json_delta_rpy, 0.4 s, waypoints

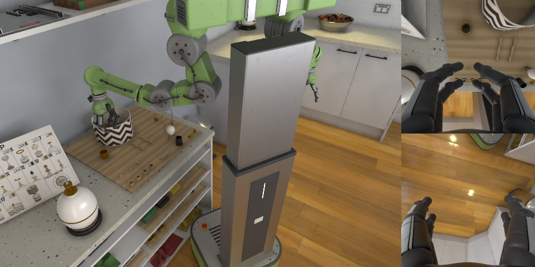R 233 -542 938, 0 0 -100, 71 71 0, 126, tips 18 -74 147, 18 74 147, -18 74 147, -18 -74 147. L 355 500 995, 0 0 -100, 48 -88 0, 17, tips 18 17 147, 18 -16 147, -18 -17 147, -18 17 147. Base. Camera -762 535 1734, 72 -32 -61, -42 -90 -3

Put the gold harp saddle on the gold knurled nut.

{"right": {"position": {"x": 0.2, "y": 0.1, "z": 0.0}, "index": {"index_x": 0.0, "index_y": -0.1, "index_z": 0.0}, "middle": {"middle_x": 0.0, "middle_y": -0.1, "middle_z": 0.0}, "ring": {"ring_x": 0.0, "ring_y": 0.1, "ring_z": 0.0}}, "left": {"position": {"x": 65.9, "y": -86.7, "z": -31.7}, "rotation": {"roll": -0.2, "pitch": -0.1, "yaw": -25.5}, "thumb": {"thumb_x": 0.0, "thumb_y": -0.2, "thumb_z": 0.1}, "index": {"index_x": 0.0, "index_y": -0.3, "index_z": 0.1}, "middle": {"middle_x": 0.0, "middle_y": -0.3, "middle_z": 0.1}, "ring": {"ring_x": 0.0, "ring_y": -0.1, "ring_z": 0.0}}, "base": {"forward": 0.1, "left": -0.1, "turn_left": 0.0}}
